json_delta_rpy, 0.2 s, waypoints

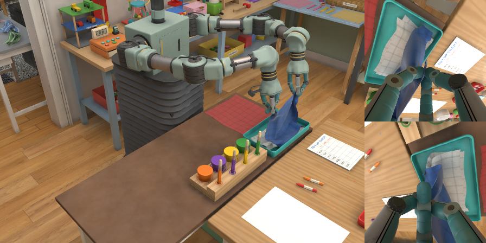R 653 -21 177, 26 -3 -97, -54 83 -17, 16, tips 0 4 140, -16 0 132, 23 -15 127. L 674 170 189, 25 -14 -96, 60 80 4, 0, tips 0 7 147, 8 -5 149, -6 -1 148. Base. Camera 1139 -1188 1009, -52 62 -59, 77 63 -1

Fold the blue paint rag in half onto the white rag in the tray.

{"right": {"position": {"x": -12.6, "y": 2.7, "z": -14.2}, "rotation": {"roll": 0.5, "pitch": 2.4, "yaw": 0.0}, "grip": 0.12, "thumb": {"thumb_x": 0.0, "thumb_y": 6.1, "thumb_z": -4.2}, "index": {"index_x": 3.3, "index_y": -7.5, "index_z": 0.6}, "middle": {"middle_x": -2.3, "middle_y": 3.0, "middle_z": 3.5}}, "left": {"position": {"x": -13.2, "y": 3.0, "z": -14.0}, "rotation": {"roll": 0.5, "pitch": 2.4, "yaw": 0.0}, "grip": 0.09, "thumb": {"thumb_x": 0.0, "thumb_y": -16.3, "thumb_z": -8.9}, "index": {"index_x": -23.4, "index_y": 13.2, "index_z": -15.0}, "middle": {"middle_x": 21.8, "middle_y": 10.0, "middle_z": -14.7}}}
